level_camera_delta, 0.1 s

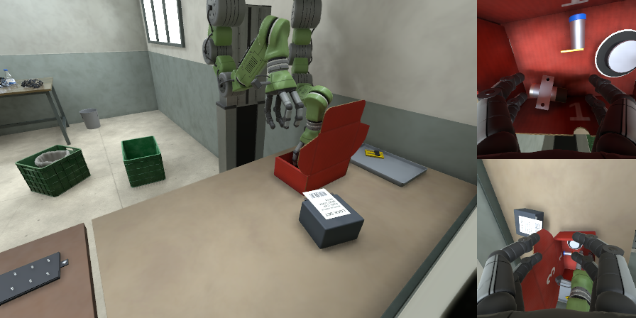R 140 237 631, 16 94 -30, -42 34 84, 50, tips 19 -33 146, 18 33 146, -18 33 146, -18 -33 146. L 296 447 767, 9 99 6, -90 10 -41, 101, tips 19 59 147, 18 -59 147, -18 -59 147, -18 59 147. Base. Camera 488, 0 50 87, 100 -1 0

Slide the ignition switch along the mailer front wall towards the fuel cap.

R500500500500500500501t500500500i500500500m500500500r500500500 L501507501500500500501t500500500i500500500m500500500r500500500 B500500500
